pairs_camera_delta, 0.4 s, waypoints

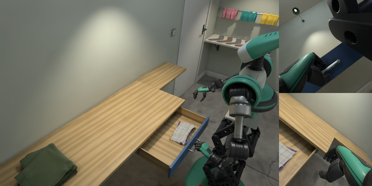R 504 52 1732, -18 83 53, -86 -40 33, 37, tips 15 21 124, 21 73 126, 4 73 125, -12 73 122, -27 75 109. L 419 393 1485, -53 11 84, 34 93 9, 7, tips 15 -31 124, 15 -62 125, 7 -43 74, -10 -40 66, -22 -39 59. Base. Camera 1924, 1 -83 -56

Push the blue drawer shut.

R: position x=+0 y=+0 z=+0 grip=-1 thumb thumb_x=+0 thumb_y=+0 thumb_z=+0 index index_x=+0 index_y=+1 index_z=+0 middle middle_x=+0 middle_y=+0 middle_z=+1 ring ring_x=-1 ring_y=+0 ring_z=+0 little little_x=-1 little_y=+0 little_z=+0 | L: grip=-7 thumb thumb_x=+0 thumb_y=-6 thumb_z=+0 index index_x=+1 index_y=+8 index_z=+0 middle middle_x=-1 middle_y=+0 middle_z=+0 ring ring_x=+0 ring_y=+0 ring_z=+0 little little_x=+0 little_y=+0 little_z=-1 | base forward=+0 left=+0 turn_left=+0.0
